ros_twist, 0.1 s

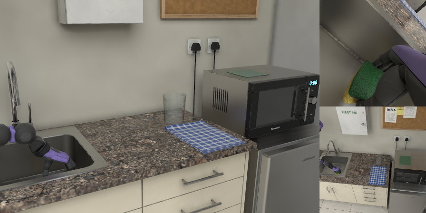R 254 8 836, 0 0 -100, 100 7 0, 72, tips 16 2 122, 21 89 123, 4 89 123, -13 85 119, -28 84 106. Base. Camera 36 -1165 1451, 47 84 -28, 87 -49 1

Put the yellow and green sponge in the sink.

twist: {linear: {x: -0.005, y: -0.003, z: -0.158}, angular: {x: 0.02, y: 0.10, z: 0.06}}
gripper: {position: 0.057}
thumb: {thumb_x: 0.000, thumb_y: 0.000, thumb_z: 0.000}
index: {index_x: 0.000, index_y: 0.000, index_z: 0.000}
middle: {middle_x: 0.000, middle_y: 0.000, middle_z: 0.000}
ring: {ring_x: 0.000, ring_y: 0.000, ring_z: 0.000}
little: {little_x: 0.000, little_y: 0.000, little_z: 0.000}
cmd_vel: {linear: {x: 0.000, y: 0.000}, angular: {z: 0.00}}
